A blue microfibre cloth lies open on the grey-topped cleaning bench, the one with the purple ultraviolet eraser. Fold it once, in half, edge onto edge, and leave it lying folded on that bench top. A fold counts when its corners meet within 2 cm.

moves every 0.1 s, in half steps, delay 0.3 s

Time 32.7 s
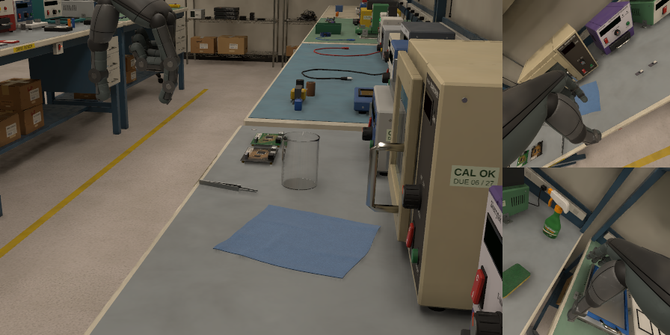C518 R483541175500600500599500484114t518487647i525624648m505625649r485625645l467623622e377516180 L462540451500600501402500520046t518492648i518409649m507448588r488452579l475453571e368450495

L566594516500518498500t500499500i500503500
L574606518500520500500t500501500i500501500
L580612518500522500500t500499500
L578612516500522500500t500495500
L574606516502522498500t500494500
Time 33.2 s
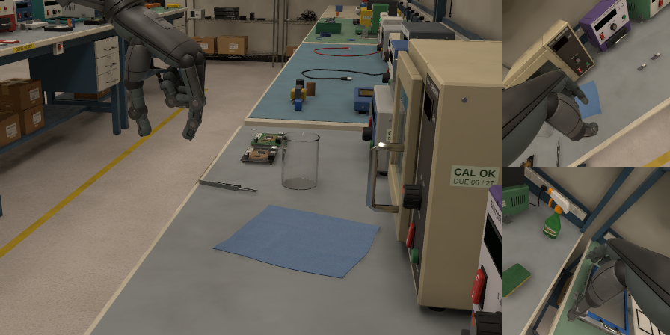C518 R483540175500600500599500484114t518487647i525624648m505625649r485625645l467623622e377516180 L474557455500600500405500530032t518481648i518415649m507448588r488452579l475453571e369489488

L564590514502518498500t500493499i500506499r500500499l500500499
L550572512502514498500t501485497i501515497m500500497r500500497l500500497
L532546508t500499500i500499500m500500501r500499500l501500500
L516524504502504498500i499494501m500500501r500500501l500500501
hold
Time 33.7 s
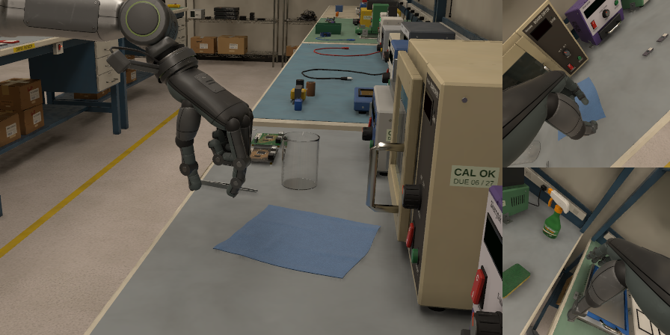C518 R483541175500600500599500484114t518487647i525624648m505625649r485625645l467623622e377516180 L488576458500600499409500542023t518474648i519417649m507448588r488452578l475453571e381509475

hold
hold
Ll501500500
hold
hold
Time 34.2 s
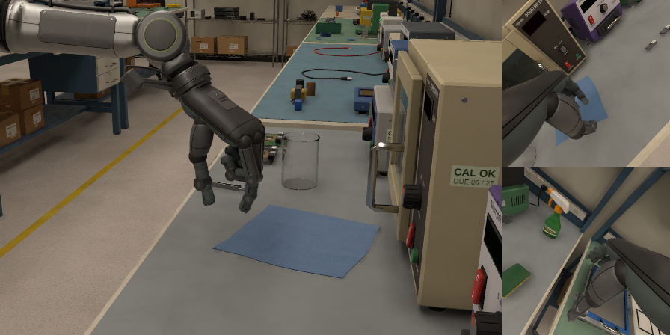C518 R483541175500600500599500484114t518487647i525624648m505625649r485625645l467623622e377516180 L491580459500600500410500544025t518474648i518415649m507448588r488452579l475453571e386514471

hold
hold
hold
L496494500
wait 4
L498506498
L502524494
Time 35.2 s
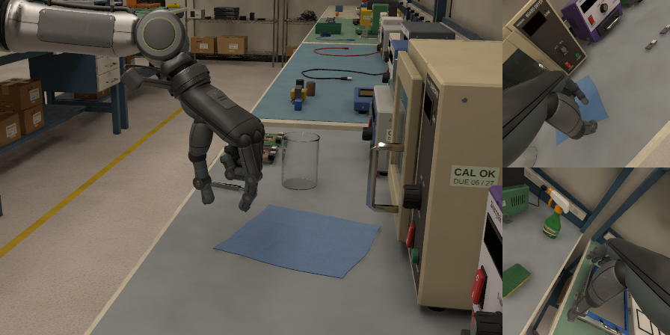C518 R483541175500600500599500484114t518487647i525624648m505625649r485625645l467623622e377516180 L491580459500600500410500544025t518474648i518415649m507448588r488452579l475453571e385514471

L508546490
L512562488
L514568486
L514566488
L512556490
L506538494
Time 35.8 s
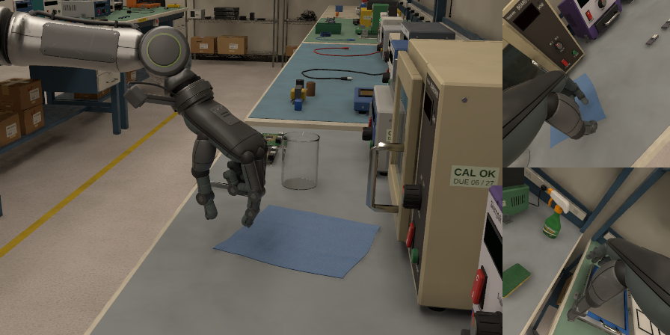C518 R483541175500600500599500484114t518487647i525624648m505625649r485625645l467623622e377516180 L492587458500600500410500544025t518474648i518415649m507448588r488452579l475453571e387517468

L502522496
hold
L496510500
L496508500t500498500i500498500
hold
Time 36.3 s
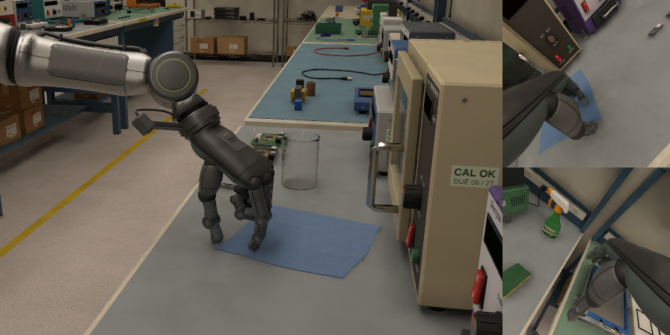C518 R482540175500600500599500484114t518487647i525624648m505625649r485625645l467623622e377516180 L494594457500600500410500544026t518476648i518416649m507448588r488452579l475453571e391523462

L496506500t500497500
Li500497501
Lt500496500
Li499497501
hold
Lt500497499
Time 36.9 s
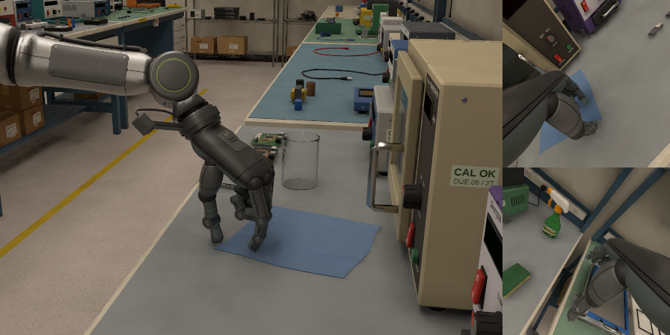C518 R483541175500600500599500484114t518487647i525624648m505625649r485625645l467623622e377516180 L494594457500600500410500545026t518475648i518415649m507448588r488452579l475453571e391523462

Lt500495500i500503500
L500508498t500494500i500506500
L502506498
L504508498t500495500i500506500
L504508496t500494500i500506500
L504508496t500494500i500506500
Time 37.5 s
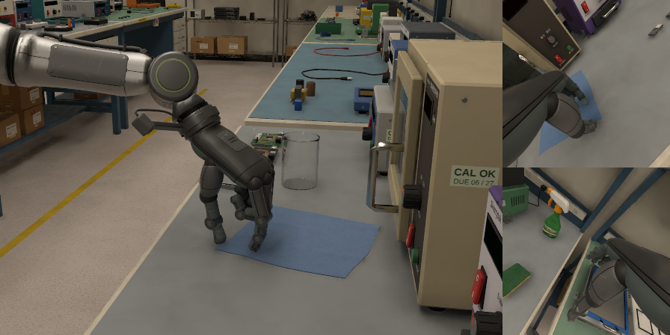C518 R483541175500600500599500484114t518487647i525624648m505625649r485625645l467623622e377516180 L495594456501600500410501545022t518472648i518416650m507449588r488452579l475453571e391523462

L504508496t500493500i500506500
L504508496t500492499i500507499
L506508496t500491499i501507500
L506508496i501506500
L508508496t501492499i501505500
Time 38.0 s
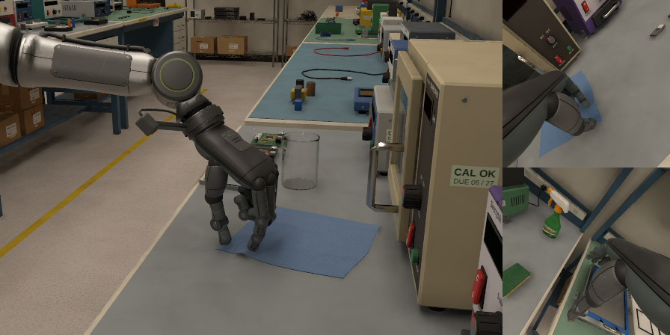C518 R482541175500600500599500484114t518487647i525624648m505625649r485625645l467623622e377516180 L496594456500600500410500544013t518468649i518425650m507448588r488452579l475453571e393523461

L506508496t500493499i500505500
L504508496i500505500
L504508496t500493499i500505500
Lt501495500i501504500
L500506498t501494500i501504499
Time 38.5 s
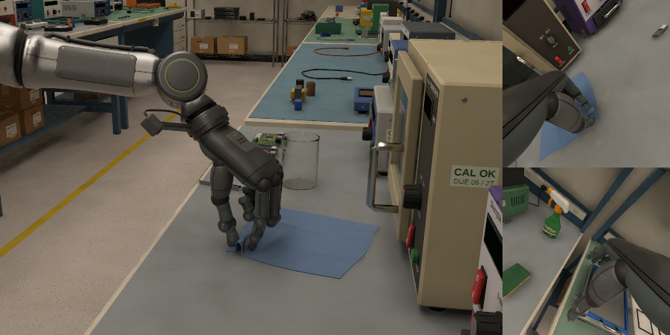C518 R483541175500600500599500484114t518487647i525624648m505625649r485625645l467623622e377516180 L498594455500600500410500545003t518462649i519434649m507448588r488452579l475453571e395523460

L500508498t501493500
L500508498t500492499i500503499
L498504496498500500500t500490499
L492492492498498500500t500489498
L486480486498496500500t501492498i500502500
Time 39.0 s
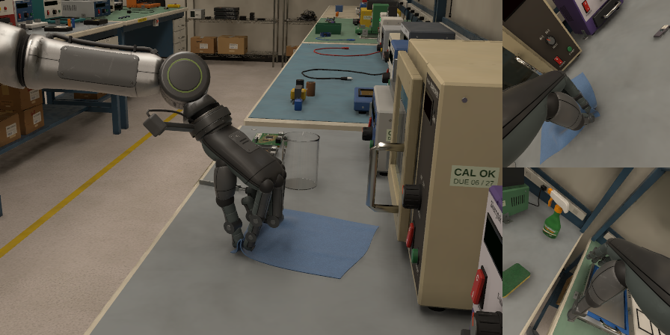C518 R482541175500600500599500484114t518487647i525624648m505625649r485625645l467623622e377516180 L499594455500600501410500545000t517458649i520440649m507448588r488452579l475453571e395523459

L476474476498492500500t502486496i502510497m500500498r500500498l500500498
L468472468500490498500t503481493i503517494m500500496r500500496l500500497
R494498498 L460478462500488498500t503477492i503519492l501500497
L458486458500486500500m500500496r500500496l501499497
L462492458498486500500m500500496r500500497l501499497
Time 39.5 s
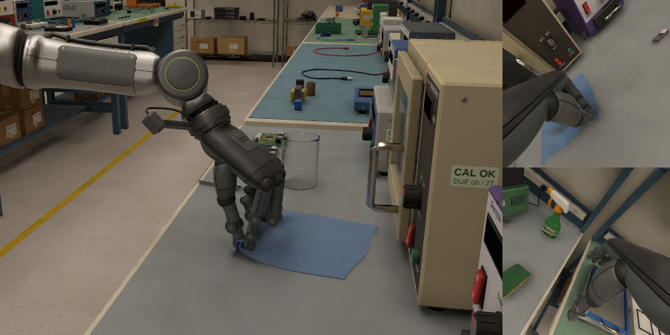C518 R483541175500600500599500484114t518487647i525624648m505625649r485625645l467623622e377516180 L497592452499600500409499542000t517455650i520438650m507448587r488452578l475453570e391523461

L468496464r500500497l501499497
L478498478500494500500m500500496r500499497l500500497
L488498488m500500496r500499497l500500497
L494498496500498500500r500499497
Lm500500497r500499497l500499498
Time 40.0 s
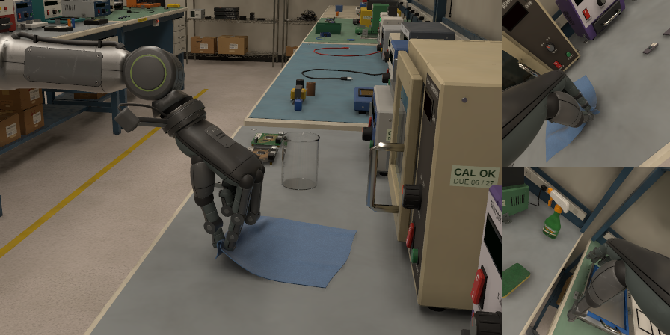C518 R482541175500600500599500484114t518487647i525624648m505625649r485625645l467623622e377516180 L490590445500600500406500535000t517454649i519437650m507448581r488453573l475452565e384526461

Lm500499497l500499498
Lr499499498
Lm500498498r499498499l500499499
hold
L506486494500502498500r500498499
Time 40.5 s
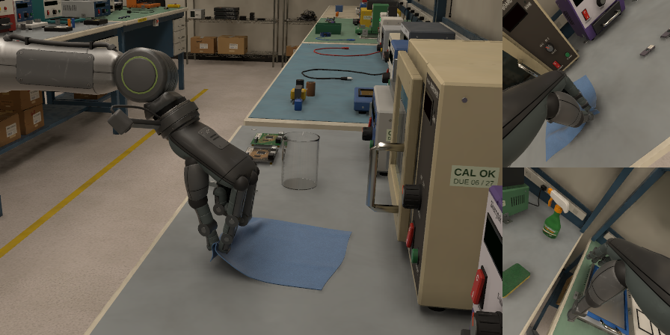C518 R483541175500600500599500484114t518487647i525624648m505625649r485625645l467623622e377516180 L489590443500600500406500534000t517454649i520437650m507448576r489451568l474451561e382526461

L516470488498504494500
L532456480498504490500
R498498500 L544454478496502488500
L554458476496500486500
L562466476494500486500
L564482474494500484500
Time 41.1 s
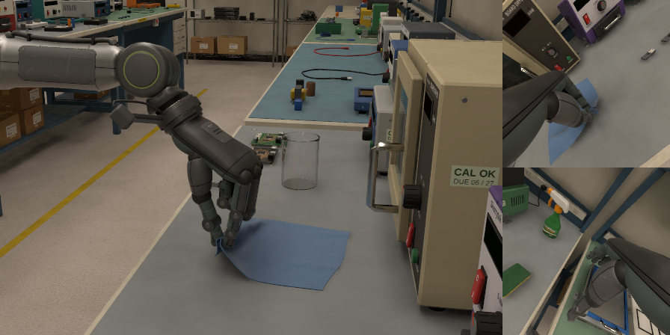C518 R483541175500600500599500484114t518487647i525624648m505625649r485625645l467623622e377516180 L491587442502600499406502535000t517454649i520437650m507446574r488449567l474450561e383525462

L564498472494500484500
L554514474494500484500
L546522478496500486500
L528520486
L516512492
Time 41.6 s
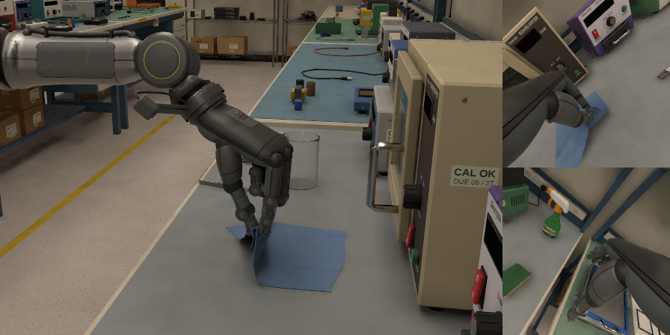C518 R483541175500600500599500484114t518487647i525624648m505625649r485625645l467623622e377516180 L505582437512599495407513535000t517454649i520437650m507446574r488449567l474450561e392527456

hold
hold
hold
hold
L506506494500496498500
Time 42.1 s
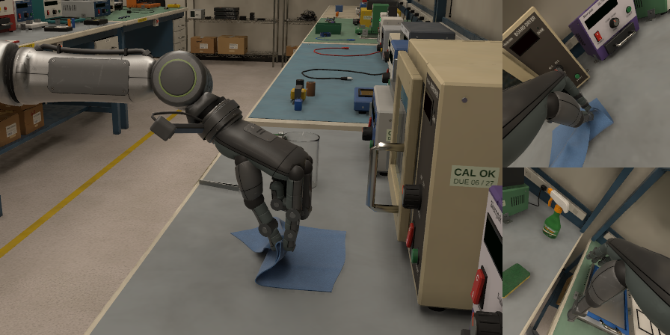C518 R483541175500600500599500484114t518487647i525624648m505625649r485625645l467623622e377516180 L510585434517598493408518535000t517454649i520437650m507446574r488449567l474450561e394529453

L514516490500492498500
L522524484498488498500
L526528484500488498500
L526528482498488498500
L522526486500488498500
L514518488
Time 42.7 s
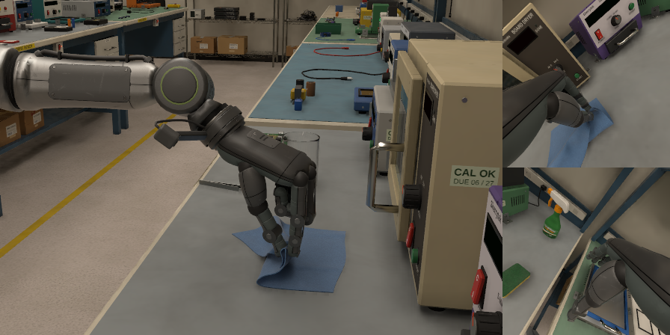C518 R483541175500600500599500484114t518487647i525624648m505625649r485625645l467623622e377516180 L513588433518598494407519531000t517454649i520437650m507446574r488449567l474450561e396532449

L508508494
hold
hold
hold
Lt503479493
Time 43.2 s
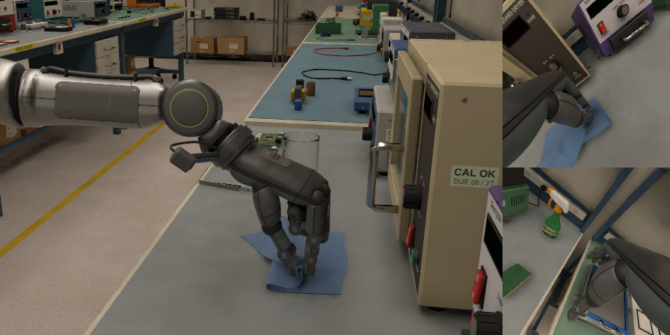C518 R483541175500600500599500484114t518487647i525624648m505625649r485625645l467623622e377516180 L517592430519598495405520525000t517454649i520437650m507446574r488449567l474450561e399534445

L498496500t502488495i502510496m500501503r500501502l501501502
L498494500t502506498i499488501m500501504r500503508l500501504
L496486502t501519499i498480500m500502512r500502506l501503507
L494468508t501521500i498480501m500501507r500502508l501502508
L490448516t500515500i499486499r500501506l501501505
L482436534t500505500m500500503r500501504
L474434554500500502500m500500503r500500502l500500501
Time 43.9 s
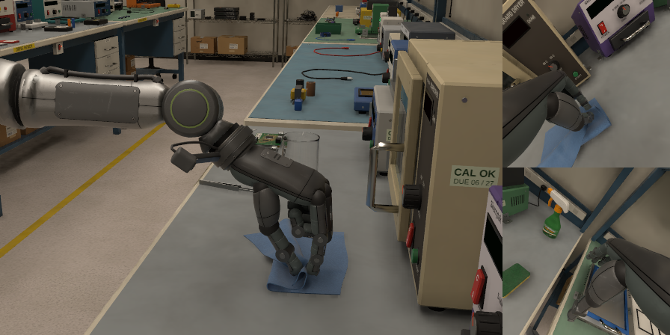C518 R483541175500600500599500484114t518487647i525624648m505625649r485625645l467623622e377516180 L517591430519598495405520525003t518459647i519429650m507447580r488451573l474452565e399534445

L464448576502504508500
L458462594504506512500m500500502
L454478608506510518500
L450490616506510520500
L448502616506510520500
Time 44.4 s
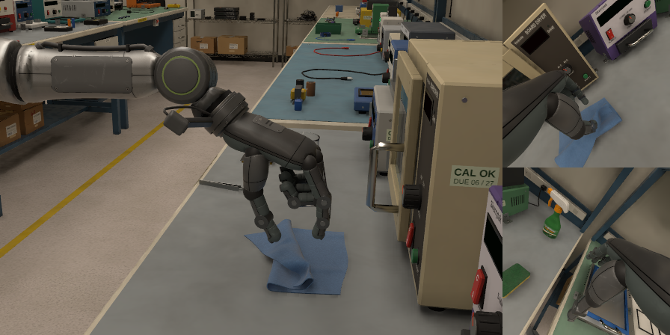C518 R483541175500600500599500484114t518487647i525624648m505625649r485625645l467623622e377516180 L513580439518598495405518526025t518474648i518414649m507448587r488452579l475453571e395526457

L450510610506510518500
L456514592504508516500
L466514572504506512500
L478510546
hold
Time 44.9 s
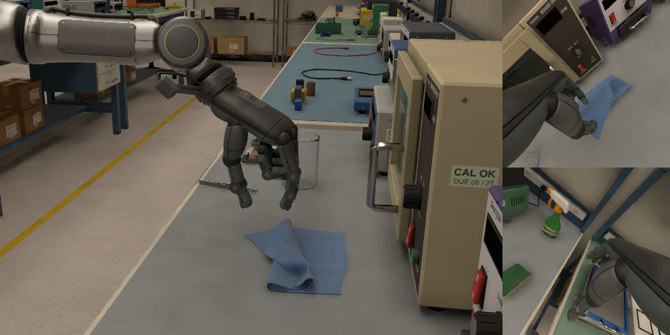C518 R483541175500600500599500484114t518487647i525624648m505625649r485625645l467623622e377516180 L504580459506600498405506532025t518474648i518414649m507448588r488452579l475453571e393517466

hold
hold
hold
L498500498
L502512496
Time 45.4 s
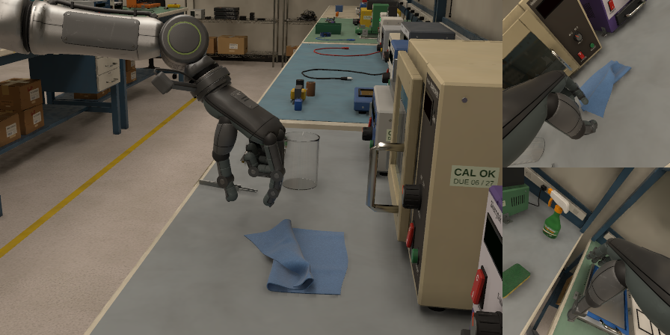C518 R483541175500600500599500484114t518487647i525624648m505625649r485625645l467623622e377516180 L499582469501600500406501535025t518474648i518414649m507448588r488452579l475453571e394514468

L506524490500500502500
L510534486
L512540484500502502500
L512544484
L510544486
L504536490
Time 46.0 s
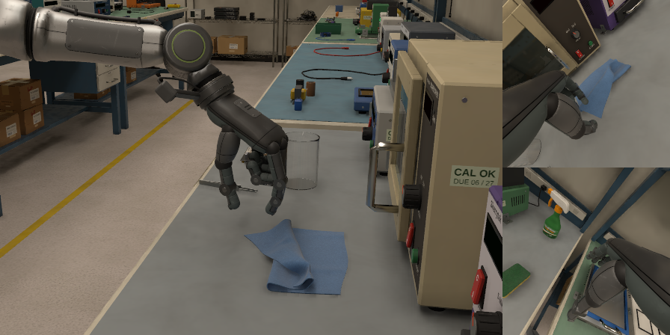C518 R483541175500600500599500484114t518487647i525624648m505625649r485625645l467623622e377516180 L501586468500600500406500535025t518474648i518414649m507448588r488452579l475453571e396515466

L502522494
L500512496
L498508498
L498508500
L498508500
